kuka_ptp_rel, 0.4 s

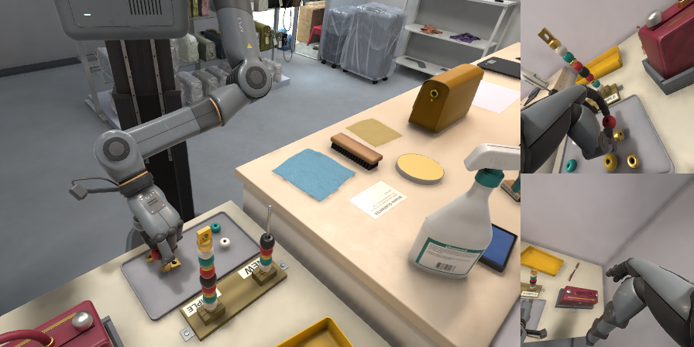R joints 77 64 -36 101 -109 98 -134, 549 -130 551, 0 0 -100, 100 0 0, 96, tips 17 -13 122, 29 106 123, 6 107 125, -18 107 121. L joints 32 17 -68 85 -1 -93 109, 527 26 71, 2 0 -100, -78 -62 -2, 10, tips 17 -28 108, 25 -63 109, 6 -45 63, -13 -42 57. Torso joints 793. Base. Camera 977 97 606, -76 22 -61, 24 97 4

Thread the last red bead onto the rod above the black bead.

R: PTP_REL {A1 0.07, A2 -0.02, A3 0.01, A4 -0.11, A5 0.02, A6 0.04, A7 -0.07}
L: PTP_REL {A1 -0.58, A2 8.08, A3 7.72, A4 12.30, A5 3.09, A6 -7.81, A7 -3.74}
L: GRIP(0.0)
